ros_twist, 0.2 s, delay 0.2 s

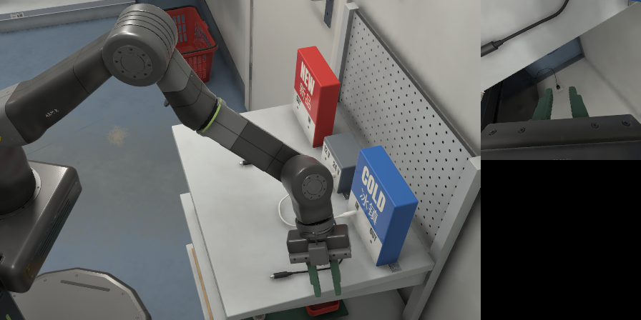R -42 -721 873, -39 -29 -87, 14 -96 26, 27. Base. Camera -617 -669 1790, 68 14 -72, 20 -98 0

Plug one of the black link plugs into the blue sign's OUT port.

twist: {linear: {x: 0.062, y: 0.097, z: -0.027}, angular: {x: 0.24, y: -0.26, z: -1.55}}
gripper: {position: 0.027}
cmd_vel: {linear: {x: 0.000, y: 0.000}, angular: {z: 0.00}}
